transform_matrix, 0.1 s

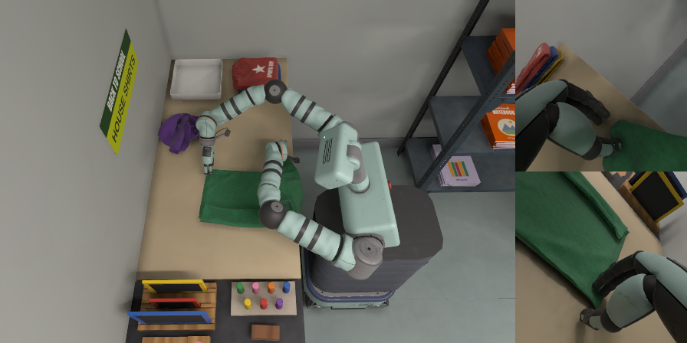R 653 -222 818, 0 0 -100, 15 99 0, 28, tips 12 19 104, 18 59 105, 4 59 105. L 351 -279 818, -8 -3 -100, 13 99 -4, 28, tips 13 -19 104, 18 -59 105, 3 -59 105. Base. Camera 451 588 2129, 1 -52 -86, -100 1 -1
right matrix: -0.989 0.146 0.000 0.653 0.146 0.989 -0.001 -0.222 0.000 -0.001 -1.000 0.818; gripper: 0.028; thumb: 0.012 0.019 0.104; index: 0.018 0.059 0.105; middle: 0.004 0.059 0.105
left matrix: -0.989 0.128 -0.078 0.351 0.130 0.991 -0.026 -0.279 0.074 -0.036 -0.997 0.818; gripper: 0.028; thumb: 0.013 -0.019 0.104; index: 0.018 -0.059 0.105; middle: 0.003 -0.059 0.105
base: 0.000 0.000 0.000

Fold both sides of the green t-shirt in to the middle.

right matrix: -0.989 0.146 0.000 0.653 0.146 0.989 -0.001 -0.223 0.000 -0.001 -1.000 0.816; thumb: 0.013 0.019 0.104
left matrix: -0.989 0.128 -0.078 0.351 0.130 0.991 -0.026 -0.279 0.074 -0.036 -0.997 0.815; thumb: 0.012 -0.019 0.105
